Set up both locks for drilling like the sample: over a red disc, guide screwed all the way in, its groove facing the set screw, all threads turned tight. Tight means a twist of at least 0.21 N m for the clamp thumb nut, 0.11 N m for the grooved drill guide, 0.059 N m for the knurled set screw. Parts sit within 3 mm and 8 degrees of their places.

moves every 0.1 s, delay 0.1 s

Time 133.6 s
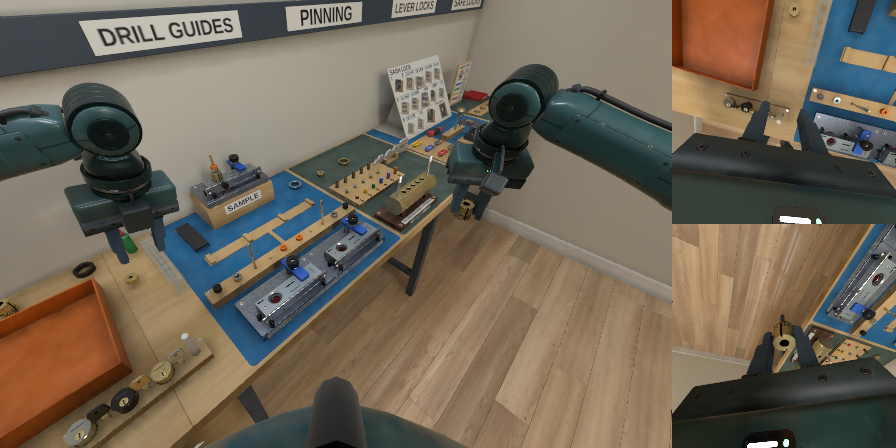C542 R556584354503598520401499515028e606549291 L419585326475597500569517570040e375538278 E500541

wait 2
L487494501500498501500
L472489502501496501500
L455491503502494502500
L443497504502492503500
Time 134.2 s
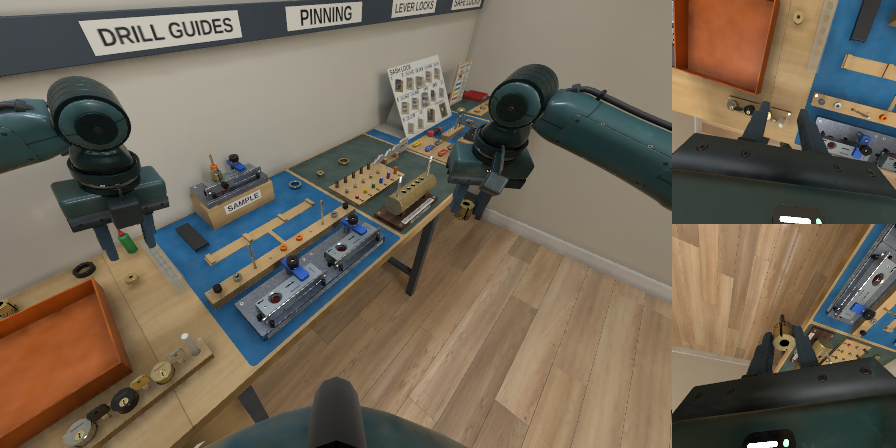C542 R556584354502598520401499515028e606549291 L413582326475597500567518572040e373538275 E500541

L436500505503490503500
L435500505503490503500
L435499504503489504500
L435499505504488505500
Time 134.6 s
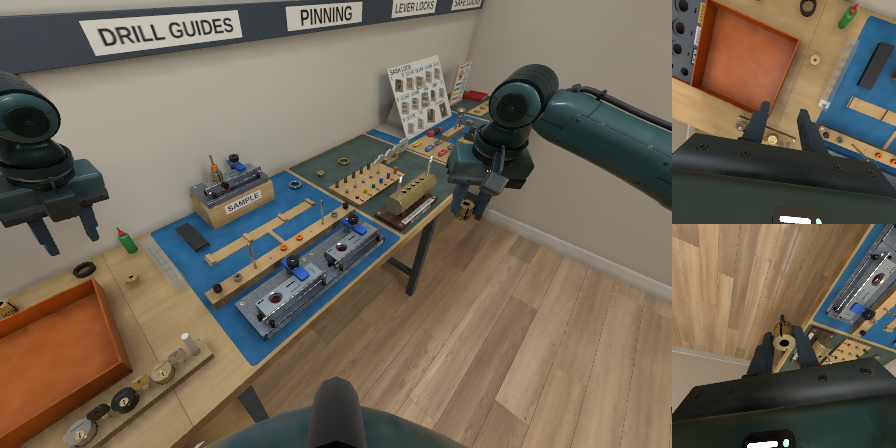C542 R556584354502598520401499515028e606549291 L388582328471596500556517581040e367539263 E500541

L436499505505488505500
L436500505505488505500e497498488
L436500505505488504500
L436500506505488504500
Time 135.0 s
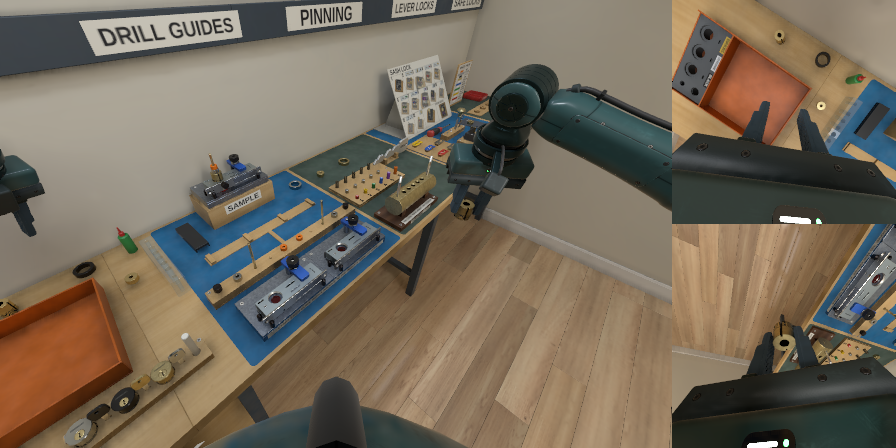C542 R556584354502598520401499515028e606549291 L361582330465594499540515590040e365540257 E500541

L436504506505488505500
L438510506505488505500
L447525505505489505500
L460541504506489505500
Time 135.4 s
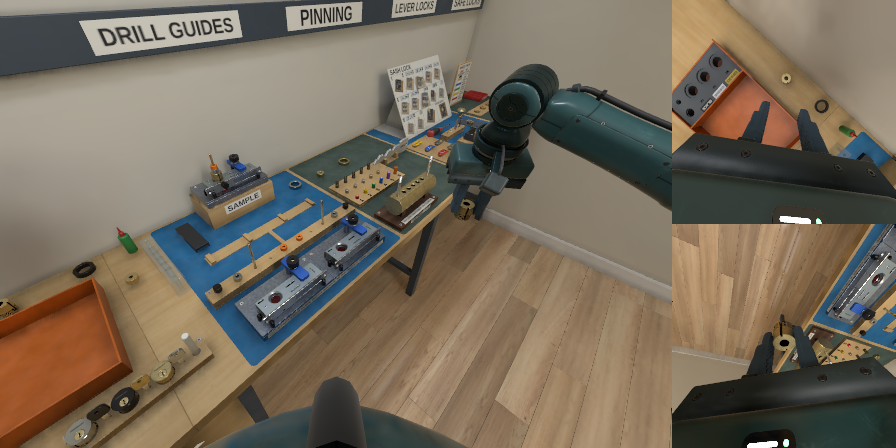C542 R556584354502598520401499515028e606549291 L334583331460592499522511597040e365540258 E500541

L475554503506490505500
L489561502505491504500
L498564502505491503500e504514509
L501561501505492503500e505514510
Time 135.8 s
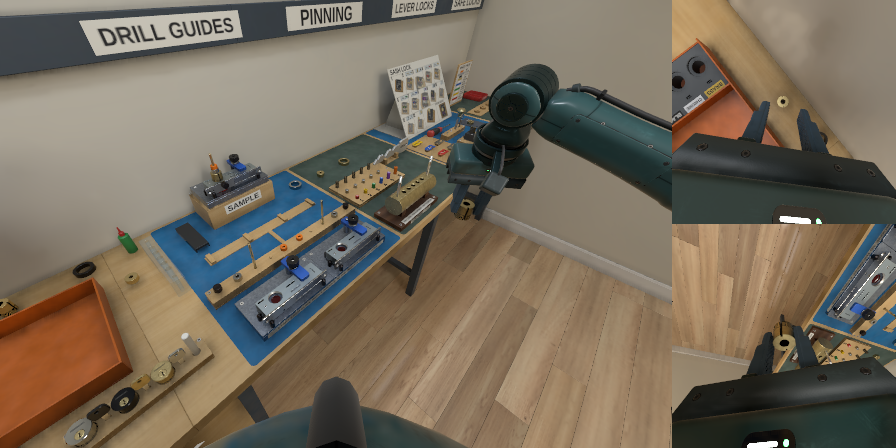C542 R556584354503598520401499515028e606549291 L322604332455589499507505600040e366546261 E500541

L501549501503495502500e506513511
L501536500502497501500
L501519500
L500506500
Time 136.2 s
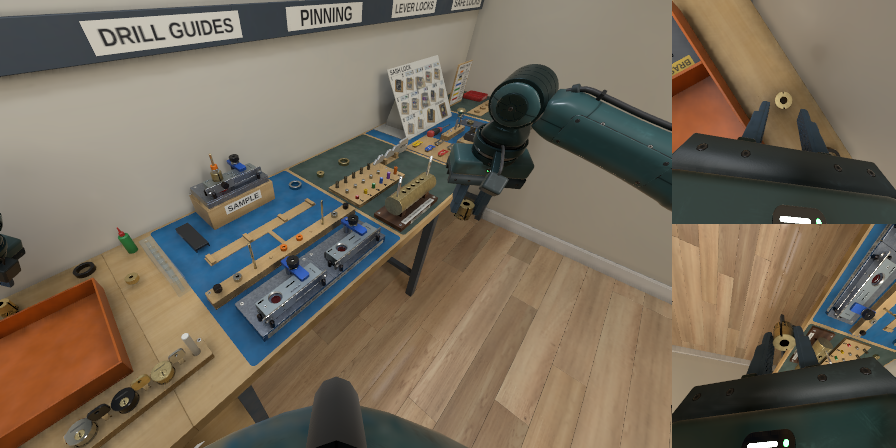C542 R556584354503598520401499515028e606549291 L322625332452588499498500600040e369551265 E500541

hold
hold
R486508494500499500500 L495509500
R470518487500498500500 L489518499
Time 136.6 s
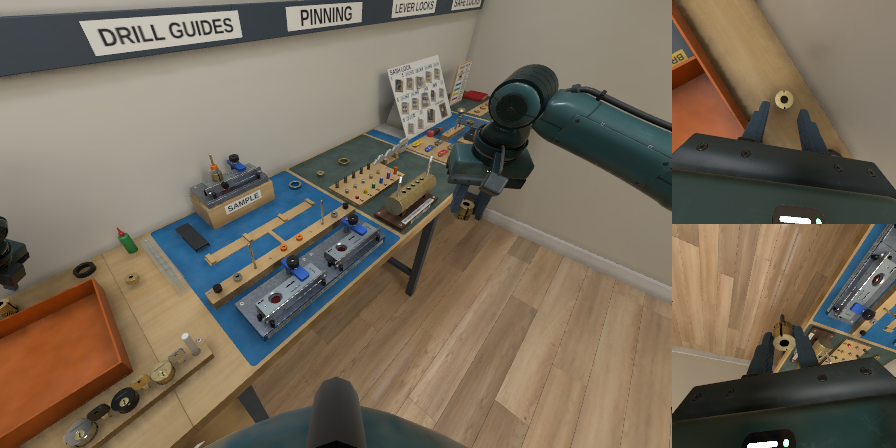C542 R556584354503598520401499515028e606549291 L321627332452588499498500600040e369552266 E500541

R457529482500497500500 L487523499
R454534480500497500500 L489520500
R464533483500498500500 L494511500
R478528490500498500500
